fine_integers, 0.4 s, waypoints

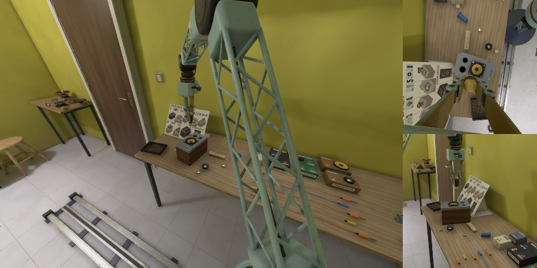R 877 -94 317, 0 0 -100, -62 79 0, 30. Base. Head -24 32. Camera 62 174 722, 77 -34 -54, -40 -92 0
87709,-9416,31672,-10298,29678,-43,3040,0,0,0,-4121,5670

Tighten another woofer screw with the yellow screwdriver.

87812,-9680,31672,-19176,24867,-27,2207,-5,0,3,-4117,5675
